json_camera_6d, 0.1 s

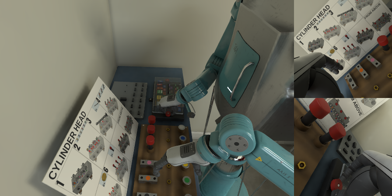R 100 69 869, 9 55 83, -96 -19 23, 10, tips 15 28 124, 15 61 125, 7 45 63. L 91 212 525, 3 77 64, 100 3 -8, 96, tips 15 12 123, 21 -106 124, 4 -106 125. Base. Camera 647, 0 -77 -64
{"right": {"position": [0.100, 0.069, 0.869], "rotation": [-0.279, 0.815, -0.508, -0.956, -0.187, 0.226], "gripper": 0.010, "thumb": [0.015, 0.028, 0.124], "index": [0.015, 0.061, 0.125], "middle": [0.007, 0.045, 0.063]}, "left": {"position": [0.091, 0.212, 0.525], "rotation": [0.079, -0.641, 0.764, 0.996, 0.027, -0.080], "gripper": 0.096, "thumb": [0.015, 0.012, 0.123], "index": [0.021, -0.106, 0.124], "middle": [0.004, -0.106, 0.125]}, "base": [0.000, 0.000, 0.000]}

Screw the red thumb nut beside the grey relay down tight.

{"right": {"position": [0.100, 0.070, 0.868], "rotation": [-0.155, 0.831, -0.534, -0.987, -0.103, 0.125], "gripper": 0.010, "thumb": [0.015, 0.027, 0.124], "index": [0.015, 0.063, 0.125], "middle": [0.007, 0.045, 0.063]}, "left": {"position": [0.091, 0.212, 0.525], "rotation": [0.079, -0.641, 0.764, 0.996, 0.027, -0.080], "gripper": 0.096, "thumb": [0.015, 0.012, 0.123], "index": [0.021, -0.106, 0.124], "middle": [0.004, -0.106, 0.125]}, "base": [0.000, 0.000, 0.000]}
